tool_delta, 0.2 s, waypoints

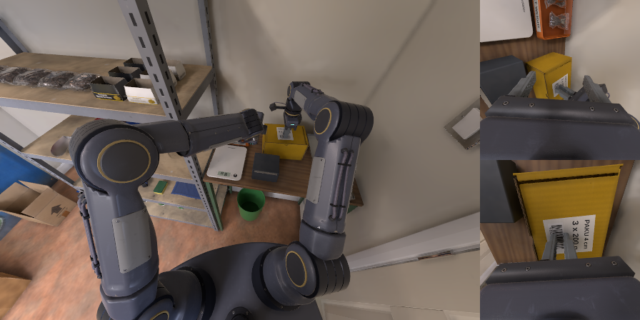R 225 530 601, 0 100 2, 8 -2 100, 13. L 71 436 523, 21 67 71, 19 -74 65, 91. Base. Head -11 50. Camera 1525, 0 77 64, 100 0 0

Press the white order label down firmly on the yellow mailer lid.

R501500501500500500501 L501500501499500500500 B499500501 E501500
